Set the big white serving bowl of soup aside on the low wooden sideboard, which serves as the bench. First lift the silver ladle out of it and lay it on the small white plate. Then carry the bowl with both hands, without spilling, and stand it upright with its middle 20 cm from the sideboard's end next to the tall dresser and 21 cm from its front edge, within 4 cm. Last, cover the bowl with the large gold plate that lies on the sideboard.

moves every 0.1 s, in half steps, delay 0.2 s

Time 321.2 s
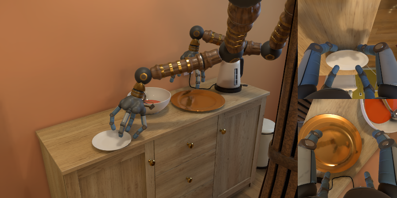C523 R553644662484599496460497592195t500390679i609500679m500609679r391500679e663596638 L465669554465591478592529473090t500555679i554500679m500445679r445500679e590578572

L493500493
L488498489
L483498486
L480500486
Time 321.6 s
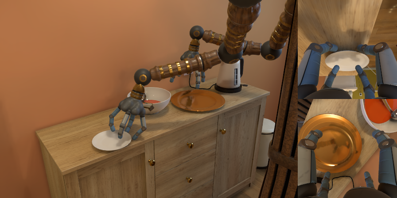C523 R553644662484599496460497592195t500390679i609500679m500609679r391500679e663596638 L464670554465591478592529473090t500555679i554500679m500445679r445500679e590579572

L479500485e476502503
L478500483e474500502
L478498483e476504500
L478498483e477506499
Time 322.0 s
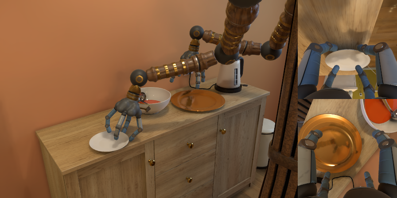C523 R553644662484599496460497592195t500390679i609500679m500609679r391500679e663596638 L459670551465591479592529473090t500555679i555500679m500445679r445500679e585580572

L477500484e475506497
L477498484e475504497
L480500484t500499500e476504496
L481500485e478504497
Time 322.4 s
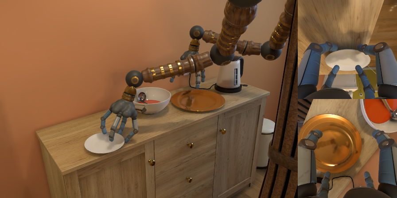C523 R553644662484599496460497592195t500390679i609500679m500609679r391500679e663596638 L454670548465591478592529473090t500555679i555500679m500445679r445500679e580581572

L483498486
L487498491
L492498494
L496500495
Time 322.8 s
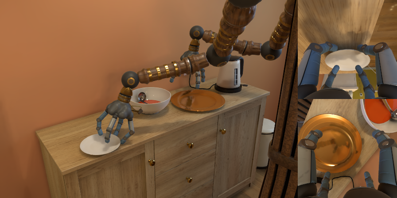C523 R553644662484599496460497592195t500390679i609500679m500609679r391500679e663596638 L450670545465591479592529473090t500555679i555500679m500445679r445500679e576582571

hold
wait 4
L501500496
hold
hold
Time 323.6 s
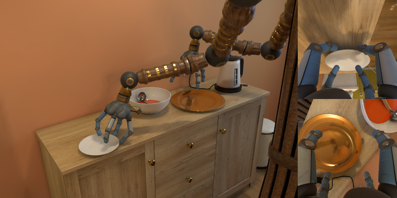C523 R553644662484599496460497592195t500390679i609500679m500609679r391500679e663596638 L449670545465591479592529473090t500555679i555500679m500445679r445500679e575582571

L497498498
L494498498
L492500497
L493500495
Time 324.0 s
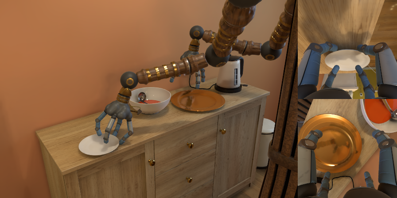C523 R553644662484599496460497592195t500390679i609500679m500609679r391500679e663596638 L449670544465591479592529473090t500555679i555500679m500445679r445500679e575582571

hold
hold
hold
R499496497499502502500t500505500i495500500m500495500r505500500 L501496498
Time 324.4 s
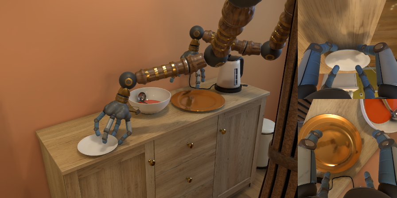C523 R553644662484599496460497592195t500390679i609500679m500609679r391500679e663596638 L448670544465591479592529473090t500555679i555500679m500445679r445500679e573582571

R497494498498506503500t500511500i489500500m500489500r511500500 L503492499
R492490497497510505500t500511500i489500500m500489500r511500500 L504480501
R488486497497514508500t500509500i489500500m500489500r511500500 L508466503
R483482496495520511500t500506500i489500500m500489500r511500500 L512452508503500499500
R481480496493524514500t500505500i489500500m500489500r511500500 L514442515506500499500t500497500i497500500m500503500r503500500e511472522
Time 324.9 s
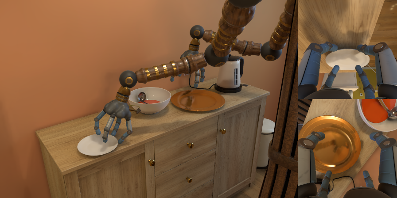C523 R552643662482598495465498593180t500400679i599500679m500599679r401500679e663596637 L448668545465591479592529473090t500555679i555500679m500445679r445500679e574582571

R479478498493526514500t500505500i489500500m500489500r511500500 L521440526511502498500t500491500i491500500m500508500r508500500e512464528
R479478498491526513500t500507500i489500500m500489500r511500500 L528446541515502496500t500488500i488500500m500512500r512500500e517462528
R478480497491526516500t500508500i489500500m500489500r511500500 L535458555521502495500t500487500i488500500m500512500r512500500e520462528
R478482497493526514500t500509500i489500500m500489500r511500500 L540470569526504494500t500487500i487500500m500512500r512500500e521462526
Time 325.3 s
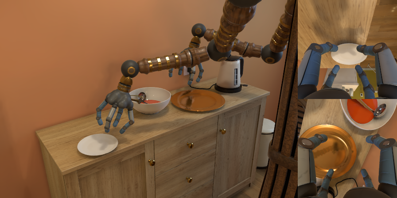C523 R548638662472596494482500598159t500408679i587500679m500587679r413500679e662599633 L452656549465592484592530474084t500551679i552500679m500448679r448500679e578576576

R481484496494522513500t500509500i489500500m500489500r511500500 L546476578530504491500t500487500i487500500m500512500r512500500e523462523
R482490495496516509500t500509500i489500500m500489500r511500500 L548480582530504491500t500489500i487500500m500512500r512500500e521462522
R487494498498512506500t500509500i488500500m500488500r512500500 L547482580524502490500t500494500i494500500m500506500r506500500e519460522
R488498497498506506500t500509500i488500500m500488500r512500500 L547482580516502487500t500497500i495500500m500506500r506500500e513458523
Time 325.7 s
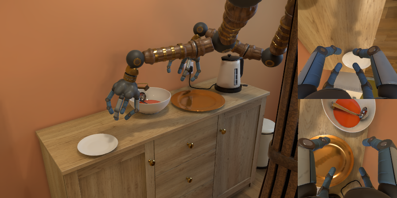C523 R542635662461592494501506600135t500418679i573500679m500573679r427500679e661603628 L461648565470595502593530477052t500534679i537500679m500462679r462500679e584567581

R495498497498502503500t500509500i488500500m500488500r512500500 L546480582507500483500t500497498i495500498m500504498r504500498e507452525
R499498497t500511500i487500500m500487500r513500500 L544482581496498481500t500494497i491500496m500509496r509500496e500450524
Rt500512500i487500500m500487500r513500500 L544482581486496478500t500501500i499500500m500501500r501500500e490448525
Rt500512500i487500500m500487500r513500500 L543482583478496475500t500502501
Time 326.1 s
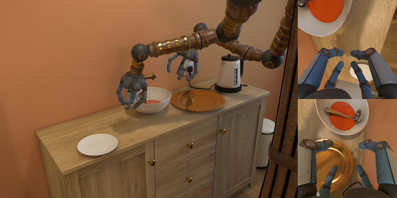C523 R540634662457590495506509599110t500430679i560500679m500560679r440500679e661604626 L472644584479597515595524480037t500528679i529500679m500471679r471500679e589558586

Rt500513500i487500500m500487500r513500500 L541482581475496476500
Rt500513499i487500499m500487499r513500499 L540486576477496477500m500499501r499500501
Rt500513499i488500499m500488499r512500499 L537496569480496479500
Rt500513500i494500500m500494500r506500500 L531506560482498483500e456486508
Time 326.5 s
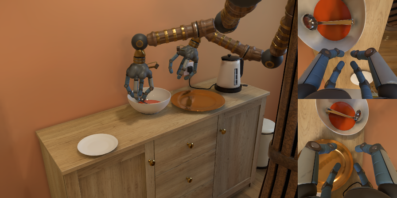C523 R540634662457590495506509599080t500445679i544500679m500544679r456500679e661604626 L482641603496600499598504481035t500527678i527500679m500472679r472500679e587547591

Rt500512500i496500500m500496500r504500500 L527516550489498488500
Rt500505500i499500500m500499500r501500500 L521522536496498492500
Rt500504498i490500497m500490497r510500497 L515524520
R501498496t500502500i499500500m500499500r501500500 L508518510501500498500
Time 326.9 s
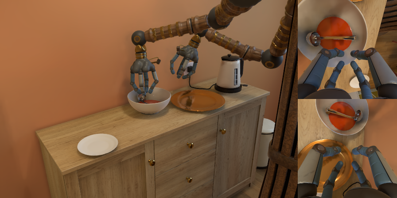C523 R540634662457590495506509599053t500461679i534500679m500534679r466500679e661604626 L490642617509599486598489484036t500528678i527500679m500472679r472500679e579544593

Rt500503500i497500499m500497499r503500499 L503510502
Rt500507498i492500497m500492497r508500497
Rt500502501i503500501m500503501r497500501
Rt500500501
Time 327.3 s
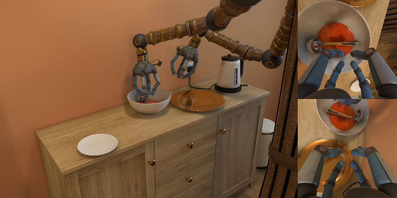C523 R540634662457590495506509599045t500465678i530500678m500530678r470500678e661604626 L492646620510598484598487484036t500528678i527500679m500472679r472500679e577546592

hold
hold
R501496496
hold
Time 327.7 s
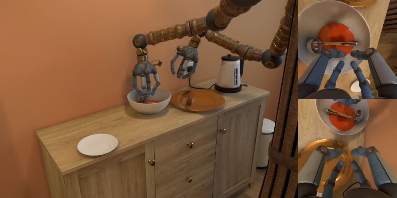C523 R540634662457590495506509599045t500468679i532500679m500532679r468500679e661604626 L492646620510598485598487484036t500528678i527500679m500472679r472500679e577546592

hold
hold
L503504499
L509512501
L516522501
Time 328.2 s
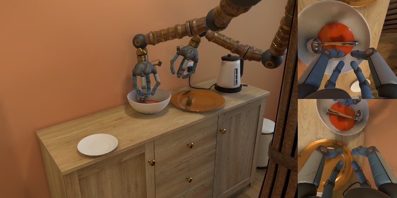C523 R540634662457590495506509599046t500467679i533500679m500533679r467500679e661604626 L492646620510598485598487484036t500528678i527500679m500472679r472500679e577546592

R501498496 L521530505
L524534504e499514494
L522536503e499514494
R499498497 L516536501e495516494
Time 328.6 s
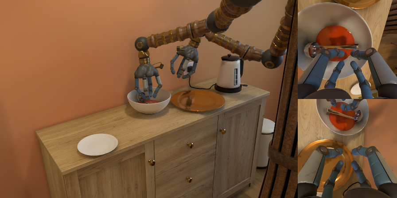C523 R540634662457590495506509599046t500467679i533500679m500533679r467500679e661604626 L495651622510598485598487484036t500528678i527500679m500472679r472500679e579549591

L511532498
L506524495
L505520493
L503516495
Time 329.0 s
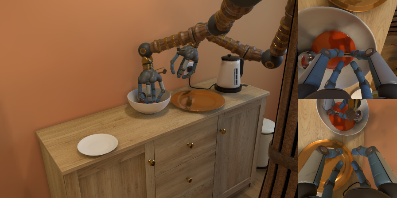C523 R540634662457590495506509599046t500467679i533500679m500533679r467500679e661604626 L499660622511598485598487484036t500528678i527500679m500472679r472500679e579552590

L501510496
L501504496
hold
hold
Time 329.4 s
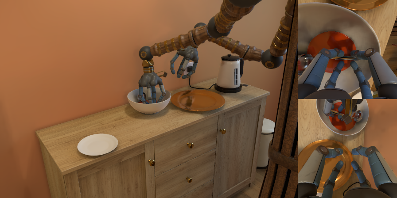C523 R540634662457590495506509599046t500467679i533500679m500533679r467500679e661604626 L500663622510598485598487484036t500528678i527500679m500472679r472500679e579554589

Lt500498500i497500500m500503500r503500500
Lt500496500i495500500m500505500r505500500
Li494500500m500506500r506500500
Lt500496501i494500500m500506500r506500500
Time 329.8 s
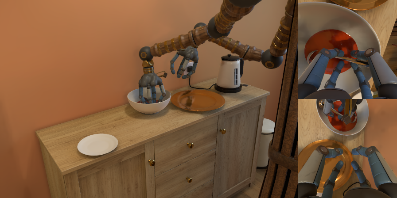C523 R540634662457590495506509599046t500467679i533500679m500533679r467500679e661604626 L500664622510598485598487484035t500527679i527500679m500472679r472500679e579554589

Lt500496501i494500500m500506500r506500500
Lt500495500i494500499m500506499r506500499
Lt500494499i499500499m500501499r506500499
Lt500494499r506500499
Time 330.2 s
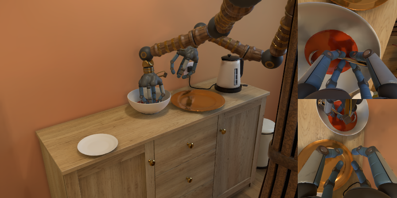C523 R540634662457590495506509599046t500467679i533500679m500533679r467500679e661604626 L500664622510598485598487484024t500522679i521500680m500479680r479500679e579554589

Lt500499500r502500500
Lt500497498i492500497m501509497r505500497
Lt500494496i486500494m501515494r510500494
Lt500491494i483499491m501518491r513500491
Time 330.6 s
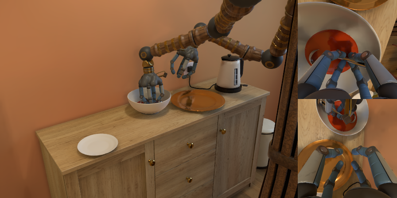C523 R540634662457590495506509599046t500467679i533500679m500533679r467500679e661604626 L500664622510598485598487484019t500517679i520500679m499479679r484500679e579554589

Lt500491495i486497493m502515492r512500493
Li488495494m504512493
Li491498495m502510494
hold
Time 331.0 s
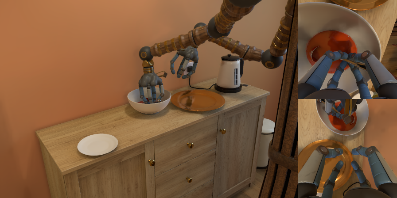C523 R540634662457590495506509599046t500467679i533500679m500533679r467500679e661604626 L500664622510598485598487484007t500513676i512502675m498487676r490501675e579554589

Lt500504504i505501504m498495504r494499505
Lt500501503i503501504m498498504r497499504
Lt500499502i501501503r499500503
Lt500495500i497500501m500504501r503500501
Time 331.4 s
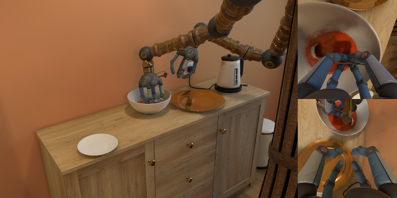C523 R540634662457590495506509599046t500467679i533500679m500533679r467500679e661604626 L500664622510598485598487484005t500513677i511499675m502488676r490500676e579554589

Lt500495500i495500500m500506500r505500500
Lt500499500i495500500m500507499r506500500
Lt500497499i497500499m500505498r503500499
Lt500494496i492500495m500510494r508500495
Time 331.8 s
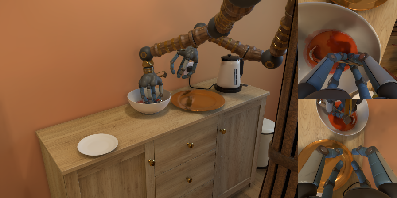C523 R540634662457590495506509599046t500467679i533500679m500533679r467500679e661604626 L500664622510598485598487484006t500512680i512500680m500486681r488500680e579554589

Lt500489494i487500492m500515491r514500491
Lt500488493i484500490m500517489r516500489
hold
Lt500490494i488501492m499514491r514500491
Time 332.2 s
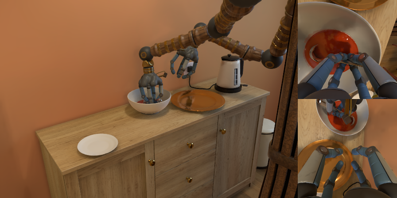C523 R540634662457590495506509599046t500467679i533500679m500533679r467500679e661604626 L500664622510598485598487484003t500511679i510499679m500489680r490500679e579554589

Lt500500497i499501496m498502496r503500495
Lt500507497i515501501m498485501r488500499
Lt500515501i519501502m498481502r483500500
Lt500513501i518501502m498481502r482500502
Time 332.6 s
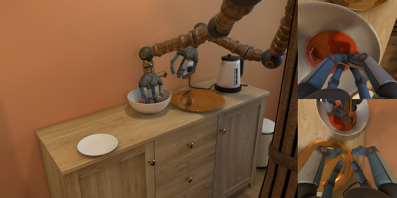C523 R540634662457590495506509599046t500467679i533500679m500533679r467500679e661604626 L500664622510598485598487484000t500511678i509499678m502491678r490500678e579554589

Lt500512502m499486501
Li505500500m500493500
Lm500498500
hold
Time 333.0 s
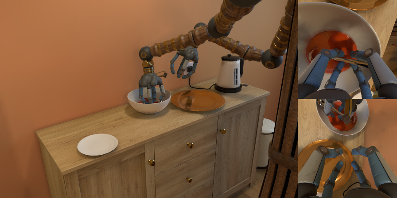C523 R540634662457590495506509599046t500467679i533500679m500533679r467500679e661604626 L500664622510598485598487484034t500526678i527500679m500472679r472500679e579554589

hold
L499498497499498497500t500499500r501500500
L498498496500496493500t500496499i495500498m500504498r505500498
L499498494502492487500t500498500i498500500m500502500r502500500
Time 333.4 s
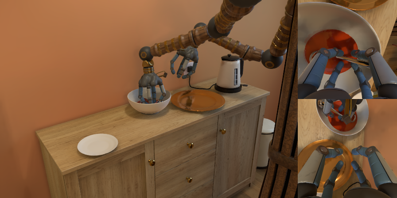C523 R540634662457590495506509599046t500467679i533500679m500533679r467500679e661604626 L500664622510598485598487484040t500529679i529500679m500470679r470500679e579554589

L497498493502490482500t500498499i497500499m500503499r503500499
L496496495503486478500t500496498i494500498m500506498r507500497
L495496494504484473500t500501501i501500501m500500501r499500501
L496496492505484472500t500502501r498500501
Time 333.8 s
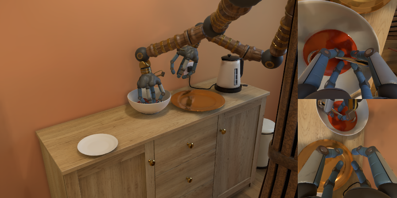C523 R540634662457590495506509599046t500467679i533500679m500533679r467500679e661604626 L500663621520597486597478489035t500527678i527500678m500472678r473500678e572553590

L497496493505484472500
L497496493504484473500
L496498492504484473500
L497498493504484473500
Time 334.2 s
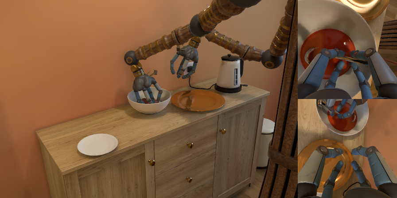C523 R540634662457590495506509599046t500467679i533500679m500533679r467500679e661604626 L500663621541591493591459500035t500527679i527500679m500473679r473500679e557551589

L497498493504486476500
L497498493502490482500
L499496494502494489500
L499496497502496494500
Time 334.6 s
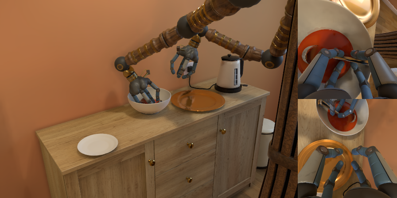C523 R540634662457590495506509599046t500467679i533500679m500533679r467500679e661604626 L500662620558581500581442509036t500528679i527500679m500472679r473500679e542552585

hold
hold
hold
L501498496499502497500t500497500i497500500m500503500r502500500
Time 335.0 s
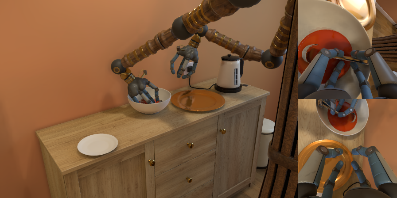C523 R540634662457590495506509599046t500467679i533500679m500533679r467500679e661604626 L500662620563578503577437511036t500528679i528500679m500472679r473500679e538552583

L502500497498504496500t500498499i496500499m500504499r503500499
L501500498497506493500t500495497i491500496m500508496r508500496
L503498499497510491500t500499500i499500500m500501500r501500500
L501498498497510491500t500498500i496500499m500504499r503500499
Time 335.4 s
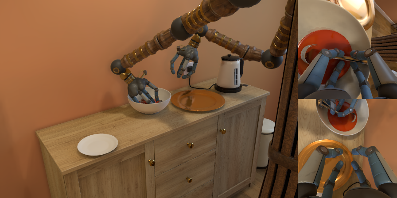C523 R540634662457590495506509599046t500467679i533500679m500533679r467500679e661604626 L500662620564577501576436511032t500526679i526500679m500474679r474500679e536553582

L502498497498506492500t500496499i494500498m500506498r506500498
L502498497499504494500t500501501i502500501m500498501r498500501
Lr497500502
Li507500503m500494503r495500503
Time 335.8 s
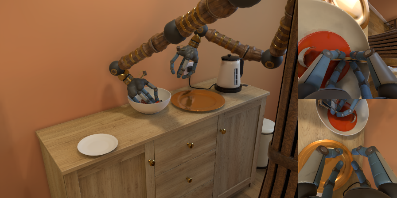C523 R540634662457590495506509599046t500467679i533500679m500533679r467500679e661604626 L500662620569572495572431508024t500523677i520500677m500479677r479500677e528556577

Lt500499500i500500501m500500501r500500501
Lt500495500i496500500m500504500r504500500
Li495500500m500506500r505500500
Lt500496500i495500500m500505500r505500500
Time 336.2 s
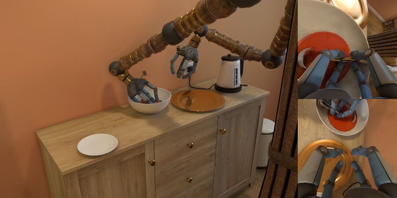C523 R540634662457590495506509599046t500467679i533500679m500533679r467500679e661604626 L500662621570571494572431507030t500525679i525500679m500475679r476500679e526557575

Lt500495500i495500500m500506500r505500500
Lt500501500i495500500m500500499r506500500
Lt500501500i494500500r501500500
Li494500500
